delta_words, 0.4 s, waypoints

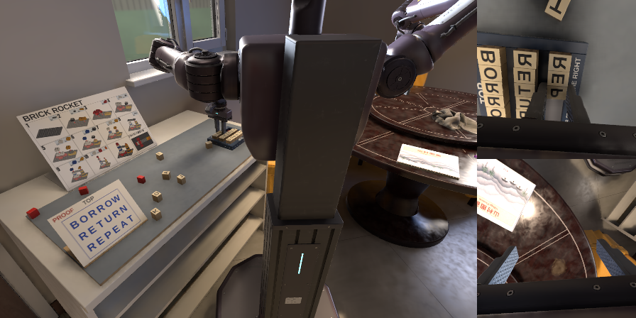R 603 303 967, 0 100 0, -100 0 -3, 110. L -93 535 1094, 0 100 1, -83 -1 55, 25. Base. Camera 582, -1 53 85, 100 1 0

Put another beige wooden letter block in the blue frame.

R right 0 tipaway 0 L down 1 near 1 tipaway 0 open 15 B500500500
